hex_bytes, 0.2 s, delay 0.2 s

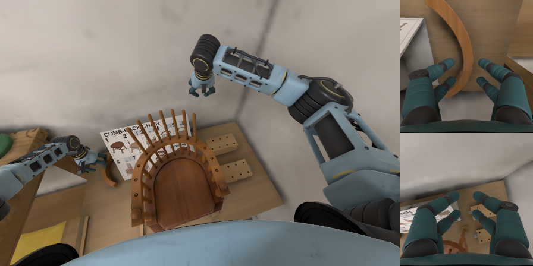R 7 361 483, -4 88 48, 100 0 8, 20, tips 19 -18 131, 19 18 131, -19 18 131, -19 -18 131. L -537 682 274, 0 100 0, -96 0 -29, 38, tips 18 27 131, 19 -27 131, -19 -27 131, -19 27 131. Base. Head -8 54. Camera 772, 0 81 58, 100 0 0

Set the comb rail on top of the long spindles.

800800800800800800D12800800800800800800800800800800800800800800800800800800A8B800800800800800800800800800800800800800800800800800
